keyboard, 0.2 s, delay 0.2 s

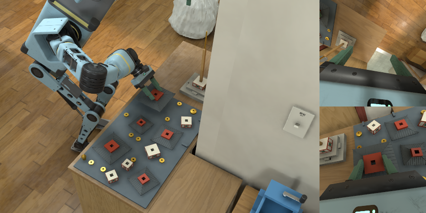R 8 1303 1223, 61 68 -40, -55 0 -84, 53. L 172 1011 1579, 0 100 0, 29 0 96, 110. Base. Camera 2143, 2 75 66, 100 -2 0

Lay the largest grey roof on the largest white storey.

R> d23 r48 w24 e1 x9
